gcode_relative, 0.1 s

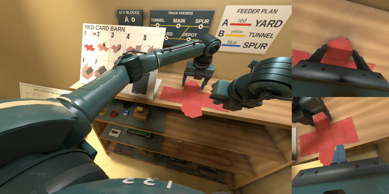R 499 7 60, 55 24 -80, 28 -96 -9, 0. L 628 124 19, 22 7 -97, 31 -95 0, 83. Base. Camera 99 49 331, 63 44 -64, 57 -82 0

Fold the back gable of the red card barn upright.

T1 G91 G1 X0.0 Y0.0 Z0.0 A0.0 B0.0 C0.0 S0.4
T2 G91 G1 X-1.2 Y-4.7 Z2.1 A1.6 B-4.5 C1.1 S70.0
